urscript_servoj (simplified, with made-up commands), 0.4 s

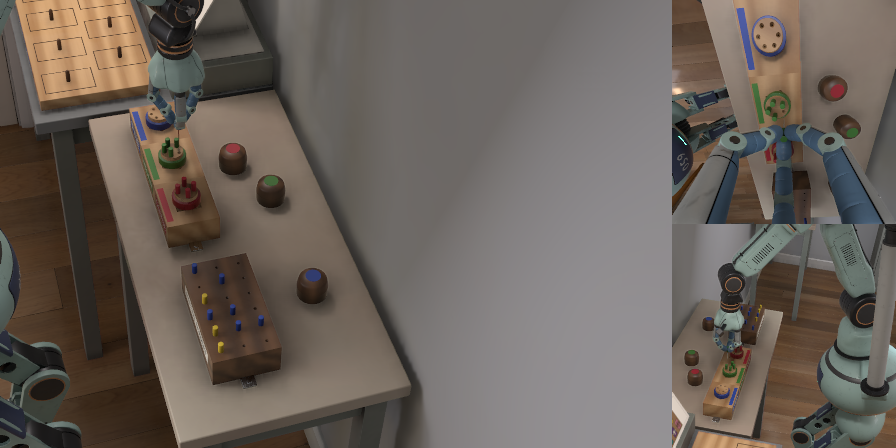R joints -20 15 116 -5 41 59, 384 143 158, 0 0 -100, 82 -58 0, 4, tips 0 -10 146, 9 4 147, -9 5 146. Torso joints 271. Base. Camera 84 -1274 1427, 28 63 -72, 94 -33 7
servoj([-0.3510, 0.2662, 2.0261, -0.0791, 0.7221, 1.0211])
rq_move(248)
set_thumb([0.000, -0.010, 0.146])
set_index([0.009, 0.004, 0.147])
set_middle([-0.009, 0.005, 0.146])
set_torso([0.271])
set_base([0.000, 0.000, 0.0000])

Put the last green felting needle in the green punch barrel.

servoj([-0.3488, 0.3151, 2.0436, -0.0858, 0.6549, 1.0272])
rq_move(255)
set_thumb([0.000, -0.003, 0.142])
set_index([-0.002, -0.001, 0.141])
set_middle([0.001, -0.001, 0.140])
